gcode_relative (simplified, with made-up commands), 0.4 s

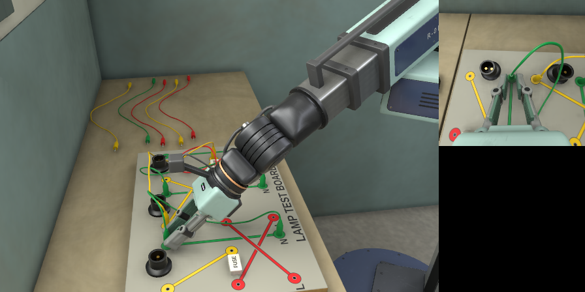R 424 548 23, 55 42 -72, 61 -79 0, 17. Base. Camera 119 967 528, 38 -76 -53, -90 -44 -2

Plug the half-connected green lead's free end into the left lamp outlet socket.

G91 G1 X1.8 Y1.9 Z17.2 A-0.3 B0.5 C0.0 S16.8
